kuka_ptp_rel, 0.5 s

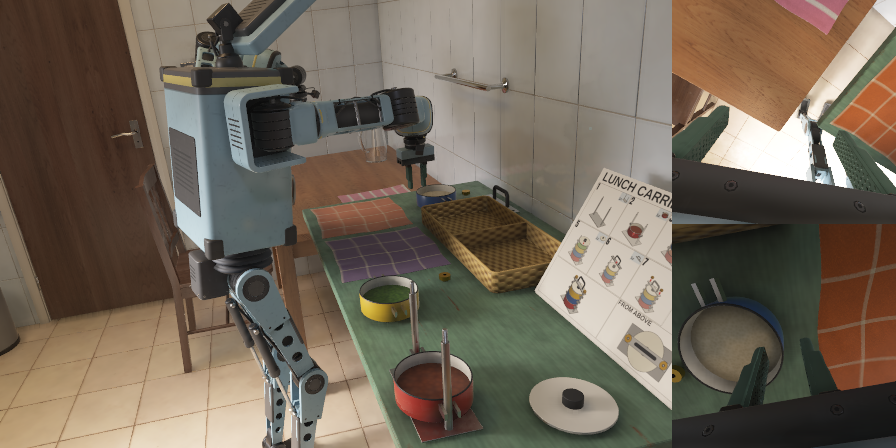R joints 96 9 -108 61 98 -72 -24, 546 -64 948, 0 1 -100, -96 27 0, 34. L joints -24 125 23 119 -69 65 -139, 365 352 1091, 0 0 -100, 0 -100 0, 110. Torso joints 518. Base. Camera -487 -1400 1482, 44 82 -36, 85 -51 -11

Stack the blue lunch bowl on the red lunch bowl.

R: PTP_REL {A1 -4.63, A2 -3.42, A3 -0.08, A4 -7.25, A5 -1.61, A6 1.51, A7 -3.42}
